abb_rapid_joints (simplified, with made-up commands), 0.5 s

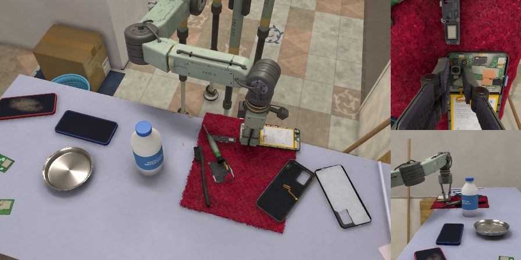R joints -14 101 -82 90 100 -97 165, 500 475 28, 3 1 -100, -86 -51 -3, 16. Torso joints 547. Camera 1045 717 886, -44 -36 -82, -64 76 1
MoveAbsJ [-14.3,101.3,-82.4,90.0,99.9,-97.1,164.7], v10, fine, tool0;
g_MoveTo 16.2;
Set_torso [546.8];

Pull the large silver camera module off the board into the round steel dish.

MoveAbsJ [-14.4,100.2,-83.4,89.8,99.4,-96.4,164.7], v20, fine, tool0;
g_MoveTo 10.2;
Set_torso [545.7];
